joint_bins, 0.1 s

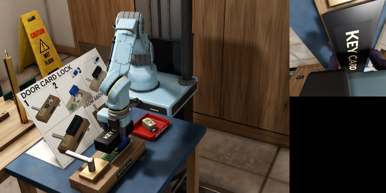R joints -28 46 -5 65 -20 82 -1, 633 274 893, 0 0 -100, 1 -100 0, 58. Torso joints 400. Camera 1418 889 1626, -72 -47 -51, -51 86 -6

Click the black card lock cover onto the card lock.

128 130 128 130 130 123 130 169 128
